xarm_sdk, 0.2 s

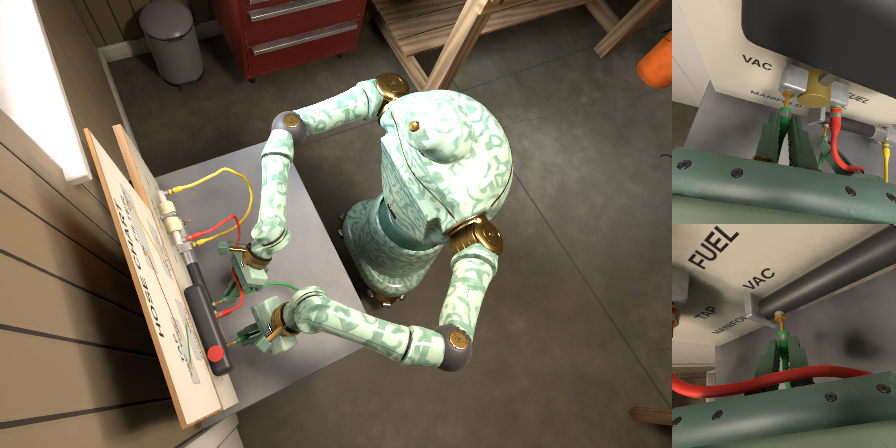R 737 86 79, 67 32 -67, 1 -91 -42, 12. L 738 209 175, 68 -12 -73, 1 -99 16, 12. Base. Camera 706 325 1134, -27 -27 -93, -89 43 13
right.set_servo_cartesian([736.9, 85.8, 78.7, -148.1, -37.8, -20.3])
right.set_gripper_position(94)
left.set_servo_cartesian([737.6, 209.2, 174.5, 167.2, -41.8, 9.0])
left.set_gripper_position(93)
base.move(0.0, 0.0, 0.0)

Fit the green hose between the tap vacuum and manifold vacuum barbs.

right.set_servo_cartesian([743.1, 86.1, 79.1, -148.0, -37.8, -20.3])
right.set_gripper_position(1)
left.set_servo_cartesian([743.9, 209.7, 174.8, 167.3, -41.9, 9.0])
left.set_gripper_position(2)
base.move(-0.1, 0.0, 0.0)
